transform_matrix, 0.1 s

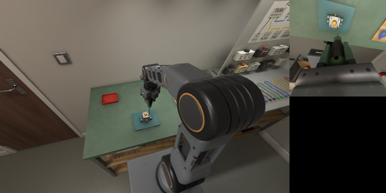R 410 10 239, 0 0 -100, 36 -93 0, 31. Base. Head -15 47. Camera 17 146 714, 66 -18 -73, -26 -97 0
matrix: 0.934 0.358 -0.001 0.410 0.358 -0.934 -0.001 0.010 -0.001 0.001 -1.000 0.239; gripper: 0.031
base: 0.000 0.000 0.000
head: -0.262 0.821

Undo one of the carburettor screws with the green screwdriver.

matrix: 0.989 -0.148 -0.001 0.409 -0.148 -0.989 -0.001 0.011 -0.001 0.001 -1.000 0.239; gripper: 0.023
